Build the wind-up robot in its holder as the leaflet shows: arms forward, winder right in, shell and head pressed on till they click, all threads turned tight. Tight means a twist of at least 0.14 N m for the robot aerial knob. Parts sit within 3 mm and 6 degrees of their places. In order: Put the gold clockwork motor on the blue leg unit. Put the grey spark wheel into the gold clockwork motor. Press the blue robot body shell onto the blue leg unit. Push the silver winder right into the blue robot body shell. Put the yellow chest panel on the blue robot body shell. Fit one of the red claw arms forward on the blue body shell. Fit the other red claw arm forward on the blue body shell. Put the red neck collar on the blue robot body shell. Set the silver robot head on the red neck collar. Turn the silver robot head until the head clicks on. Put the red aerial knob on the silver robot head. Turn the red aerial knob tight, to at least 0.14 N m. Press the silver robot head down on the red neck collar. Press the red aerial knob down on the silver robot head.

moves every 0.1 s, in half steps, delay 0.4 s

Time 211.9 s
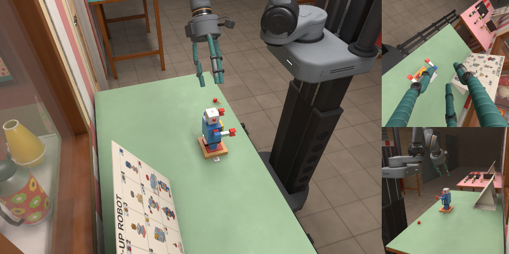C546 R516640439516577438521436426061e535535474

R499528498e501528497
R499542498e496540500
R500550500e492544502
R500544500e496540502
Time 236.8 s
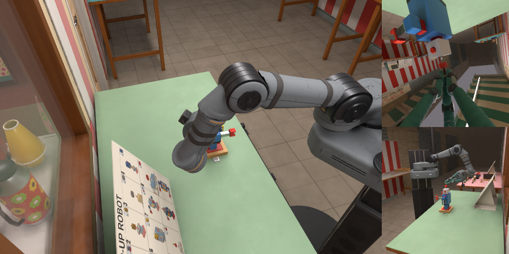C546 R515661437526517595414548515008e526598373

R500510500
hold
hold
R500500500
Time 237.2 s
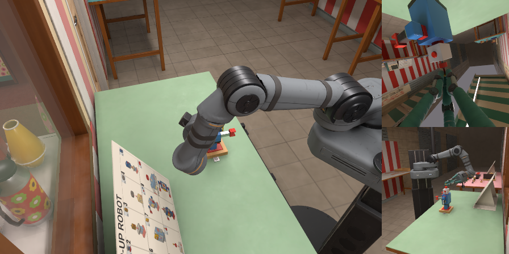C546 R515664437526517595414548515008e526601372

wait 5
R500500500500500500516
hold
hold
hold
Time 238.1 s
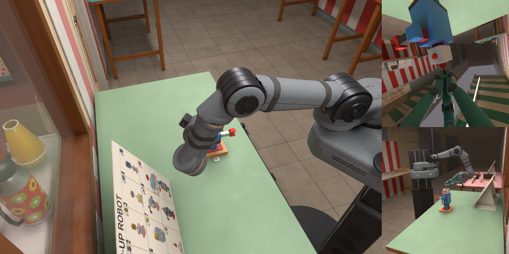C546 R515664437526517595414548515008e525601372

hold
hold
R498498492
R493496477
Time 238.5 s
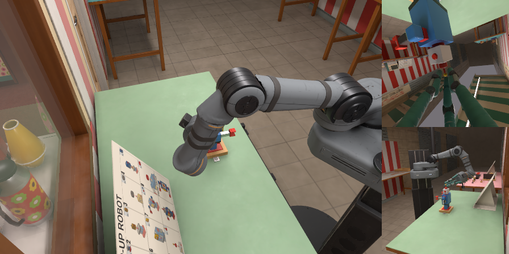C546 R515664437526517595414548515024e525601372

R490492462495498496500
R491490460487498484500
R493488468477498472500
R494492483468496463500
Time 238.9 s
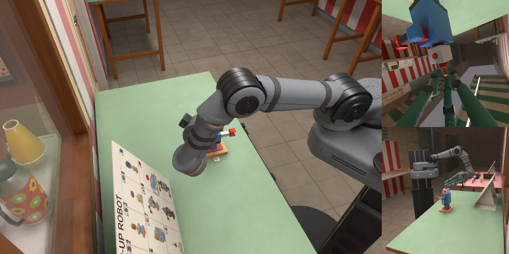C546 R515664436526517595414548515024e526601372

R495494496461492459512
R499492498459490456500
R500492500458488456500
R501494502459486458500
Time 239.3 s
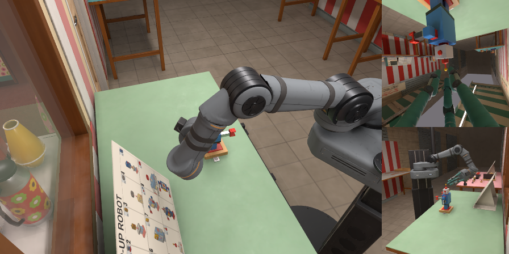C546 R513662428528528592424565503024e528596369

R502494504458484461500
R500494504459480463500
R501494506458476465500
R503496505458474465500
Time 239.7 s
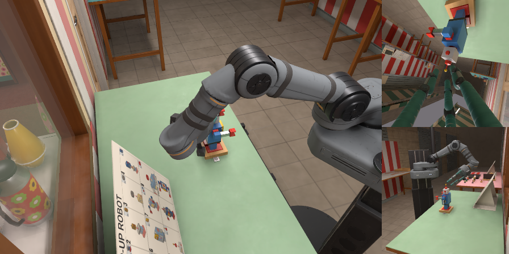C546 R512660428532545583450583474036e531586375

R502496504457472468500
R500496504458470470500
R501496506459468472500
R501496506458464474500
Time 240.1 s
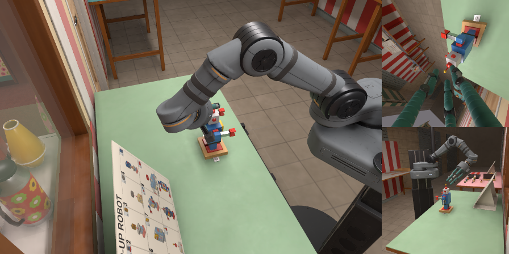C546 R513659429533560573476580445036e533579381

R500496504460462478500
R502496504461460480500
R502496504461458481500
R501496506462456483500
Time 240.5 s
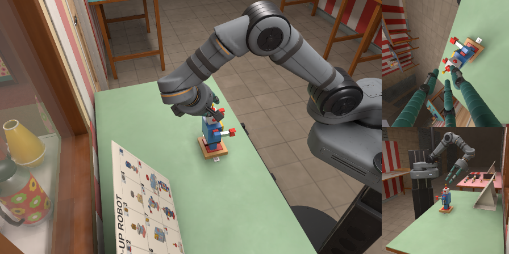C546 R513658430532575558513557419036e539570391

R502498508463454485500
R502498508464454487500
R503498505465452489500
R503498505467450492500
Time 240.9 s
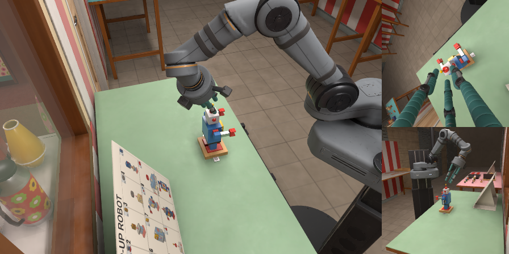C546 R513657431527586543546528416036e544564399

R501496506470448495500
R501496506471448497500
R504498507472448498500e526486525
R502498508474446502500
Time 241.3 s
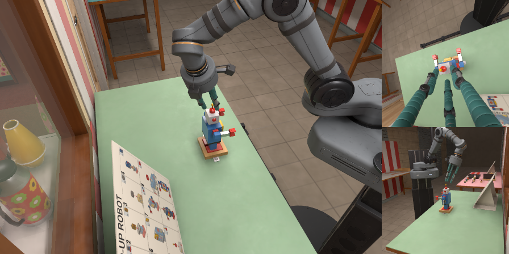C546 R514657432523593530572505431036e548561405

R503498505475444504500
R504498507478444505500
R503498510480444505500
R503500510482442509500
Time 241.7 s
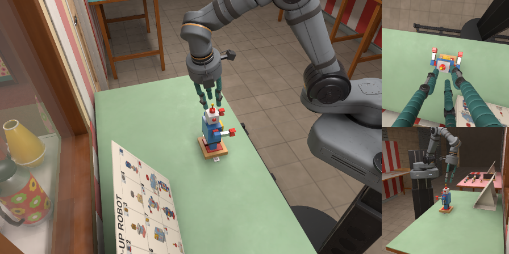C546 R514657434515597517593492465036e554557411

R504504512485446510500
R505512515488454508500
R503524514492466506500
R500536509
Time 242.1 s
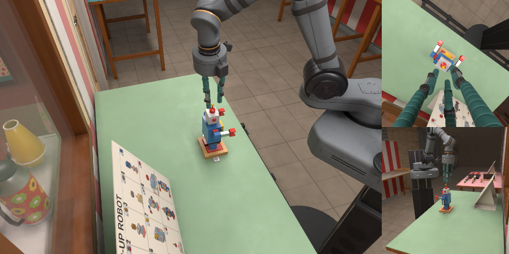C546 R515657436505600505599495515036e561554419

R501534502
R500518500500500500500
hold
hold
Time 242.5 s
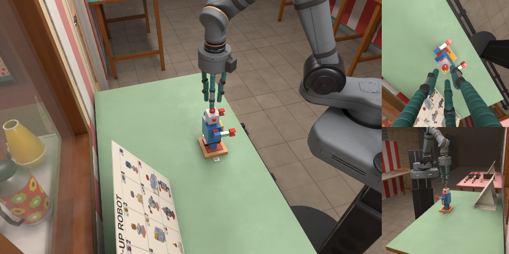C546 R516662438500600499592501539036e562554424

hold
R501502502500490500500
R501504502500478500500
R501504502500472500500
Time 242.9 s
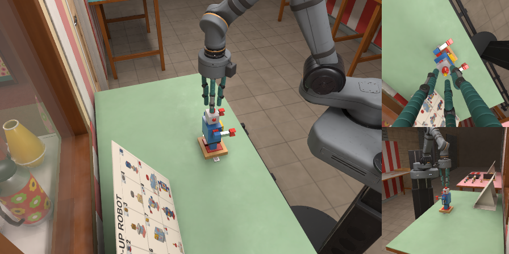C546 R516664438500600499592501539036e561555425

R501504502503472501500
R501504502503472501500
R500504500501474502500
R501512502500484500500
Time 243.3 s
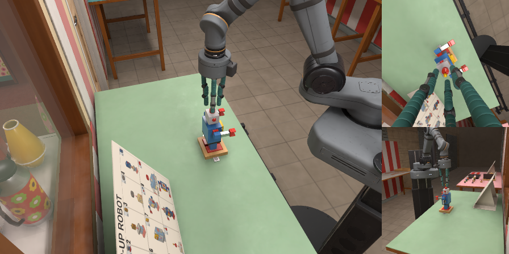C546 R516665439500600499586501551036e561555426

R501518502
R500516500
R499512498
R500506500
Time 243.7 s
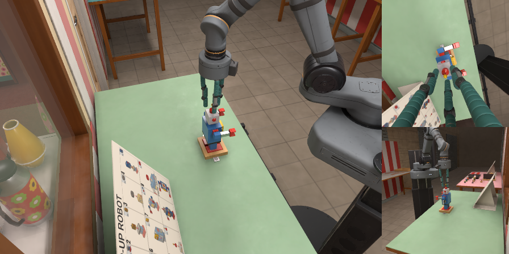C546 R516666439499600500576501565036e561555426

hold
hold
R500500500500500500464
hold
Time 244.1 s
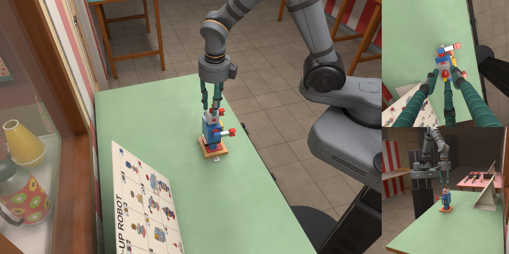C546 R516669439500600500575500566036e559556427

hold
hold
hold
hold
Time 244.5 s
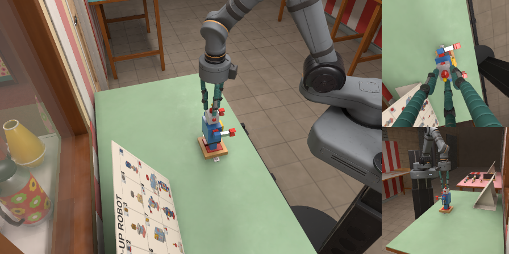C546 R516669439500600500575500566033e559556427

hold
hold
hold
hold
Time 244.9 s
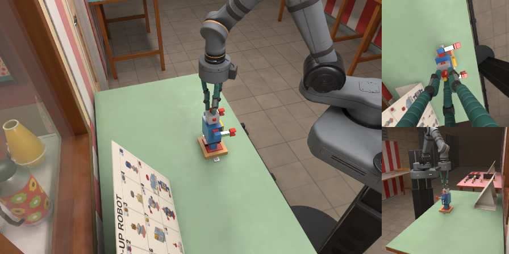C546 R516669439500600500575500566021e559556427

R500500500500544500500
R500502500500588500500
R500502500499602498500
R500502500499602498500
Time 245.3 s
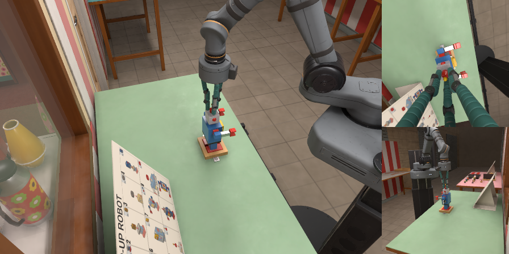C546 R516669439500600500575500566020e559556427

R500502500499602498500e494502483
R500502500500604500500
R500502500500604500500
R500502500500602500500
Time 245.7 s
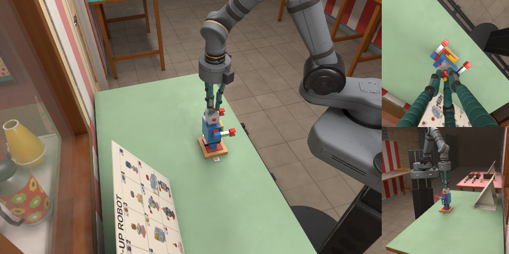C546 R516669439500600500600500501020e558556425

R498502501497602499500
R498502501499602498500
R498502501500604500500
R498502501500604500500
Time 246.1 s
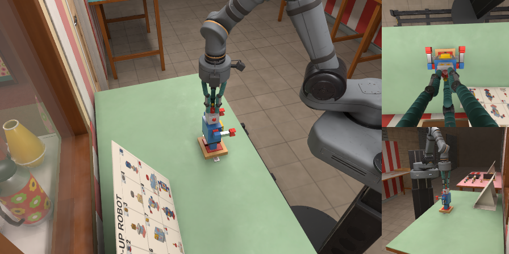C546 R516669439500600500571500430020e557556422

R498502501500602500500
R498502501500602500500
R498502501500602500500
R498502501500604500500
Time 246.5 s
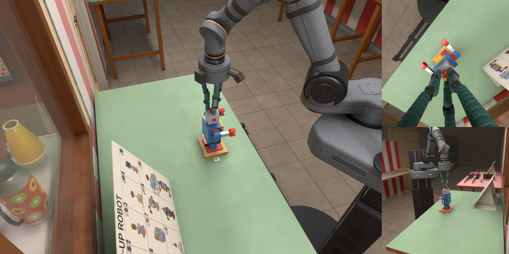C546 R516669439500600500501500400020e557557420

R498502501500604500500
R498502501500602500500
R498502501502602499500
R498502501502602499500
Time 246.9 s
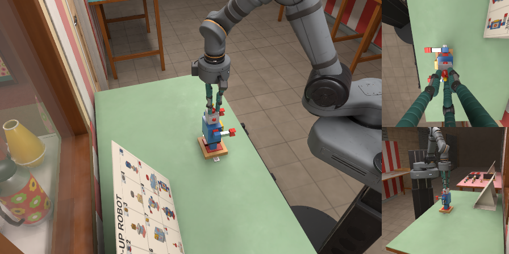C546 R516669439500600499438500422020e556558419

R498502501500604500500
R498502501500604500500
R498502501500602500500e501510484
R498502501500602500500
